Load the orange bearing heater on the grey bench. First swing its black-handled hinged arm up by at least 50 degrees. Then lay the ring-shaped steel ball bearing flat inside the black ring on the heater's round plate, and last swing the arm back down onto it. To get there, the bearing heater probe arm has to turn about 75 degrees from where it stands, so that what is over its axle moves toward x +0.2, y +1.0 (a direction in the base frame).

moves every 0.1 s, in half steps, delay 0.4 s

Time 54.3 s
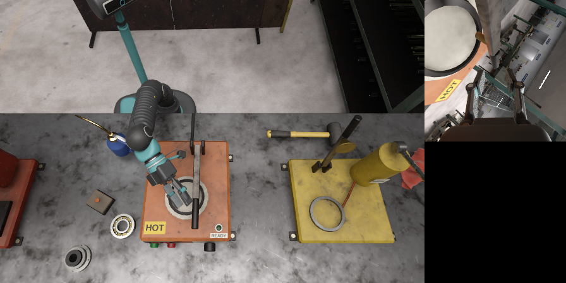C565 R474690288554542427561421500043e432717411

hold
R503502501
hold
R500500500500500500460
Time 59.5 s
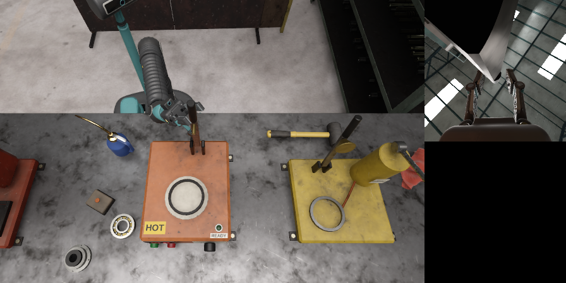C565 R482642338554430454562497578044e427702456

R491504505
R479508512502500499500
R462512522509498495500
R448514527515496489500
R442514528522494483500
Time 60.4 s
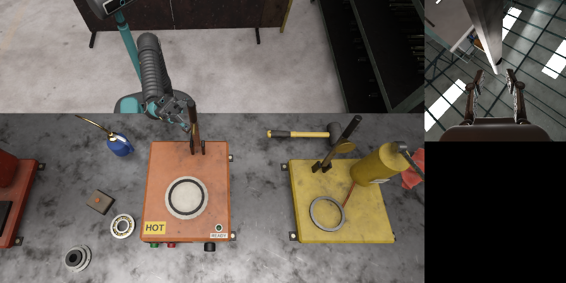C565 R475644342552430451561490579044e425701464

R459512505527494475500
R460514498527494475500
R460514490527494475500
R462518485528496473500
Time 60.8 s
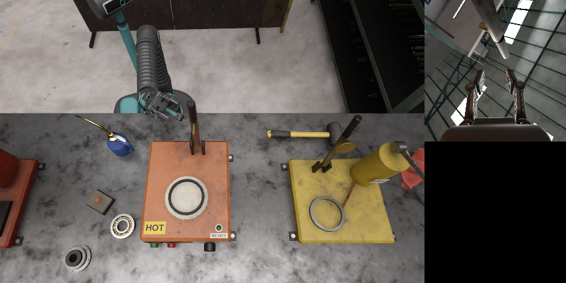C565 R462647346544434438551461577044e423702477

R460520479528496473507
R460522474526496474500
R459522472526498474513
R459524468525500472500
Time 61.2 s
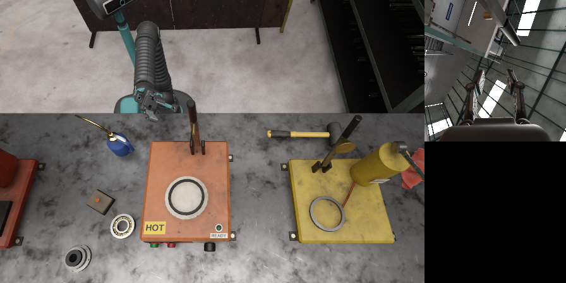C565 R455650346537440429539441570044e423702482

R457526465525500472508
R456530463525502472500
R454528464525504472506
R454530459524504470500
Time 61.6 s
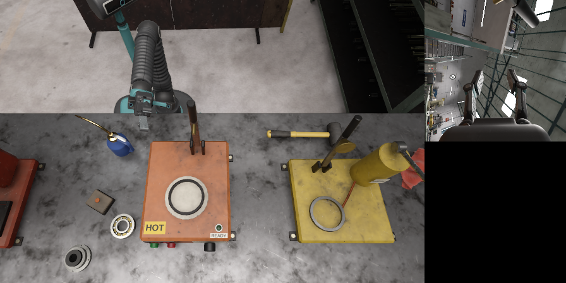C565 R446655341528449419524422557055e424702483

R451530459524504470506
R450532460522506469500
R448532461522508469505
R450536460522508469500
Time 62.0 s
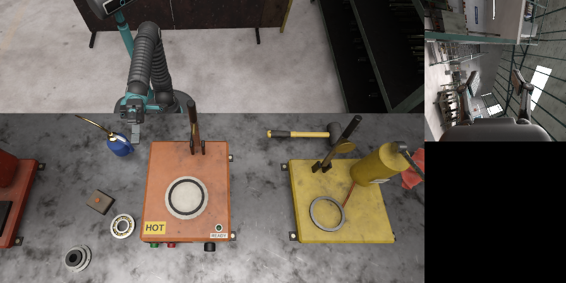C565 R437660333517460410506409541068e424702480

R446534461519508469506
R446536461519510469500
R448534465519510469506
R451534466519512469500
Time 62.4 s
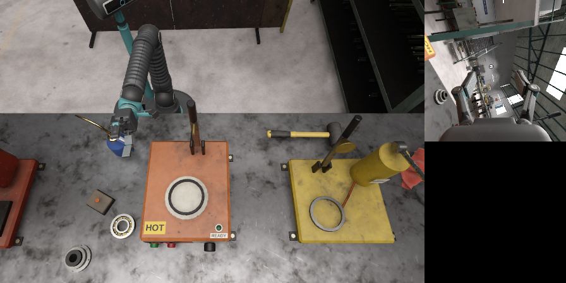C565 R426667324506473404486404526079e425702475

R452532467516512468506
R454534466515512466500
R457534469514514467500
R460534470514514467500
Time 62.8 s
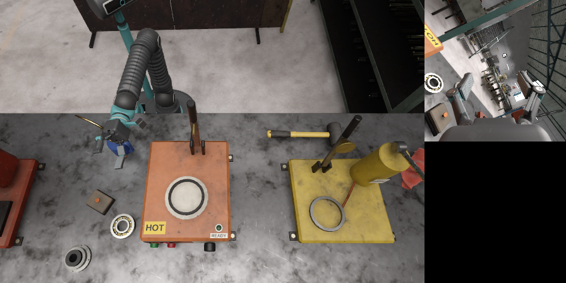C565 R416675316495487401465407514089e425701468

R464534470515514469500
R469534469514514467500
R474534471514514467500
R479534471514516467500
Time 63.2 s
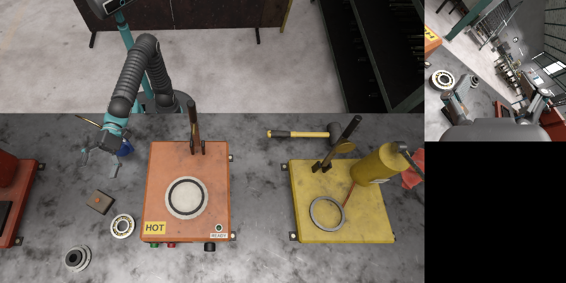C565 R406683309485501401444417507095e424701460

R483536470512516468500
R491536468512514468500
R497536470512514468500
R507538468514514467500
